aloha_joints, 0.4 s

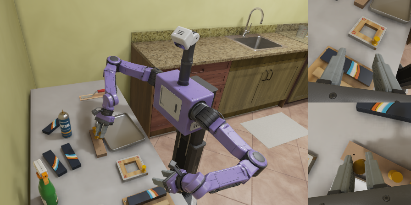R joints 106 46 71 117 -87 -67 -113, 527 -92 116, 44 24 -86, 47 -88 0, 22. L joints 145 103 44 106 104 96 -99, 428 355 191, 19 -80 -58, -97 -23 0, 48. Torso joints 822. Base. Camera 832 818 987, -49 -67 -56, -84 54 8
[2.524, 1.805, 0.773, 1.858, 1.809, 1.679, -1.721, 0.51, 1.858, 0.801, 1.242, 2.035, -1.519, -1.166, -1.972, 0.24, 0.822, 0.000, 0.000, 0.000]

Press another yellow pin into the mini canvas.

[2.525, 1.806, 0.778, 1.861, 1.807, 1.682, -1.717, 0.51, 1.854, 0.486, 1.278, 1.964, -1.529, -1.220, -1.727, 0.17, 0.821, 0.000, 0.000, 0.000]
